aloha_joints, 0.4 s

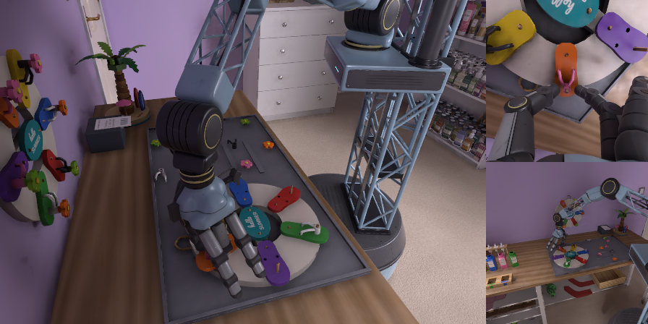R joints -45 65 23 65 -22 53 -68, 511 727 61, -5 4 -100, -73 68 6, 26, tips 0 -25 176, 30 119 162, 0 24 179, -30 118 162. Torso joints 517. Camera 417 1153 579, 5 -82 -57, -100 -6 1
[-0.787, 1.134, 0.409, 1.140, -0.384, 0.932, -1.192, 0.17, 0.000, -0.025, 0.176, 0.030, 0.119, 0.162, 0.000, 0.024, 0.179, -0.030, 0.118, 0.162, 0.517]

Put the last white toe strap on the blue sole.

[-0.781, 1.112, 0.411, 1.150, -0.378, 0.943, -1.187, 0.18, 0.000, -0.025, 0.176, 0.030, 0.124, 0.157, 0.000, 0.025, 0.179, -0.030, 0.124, 0.158, 0.518]
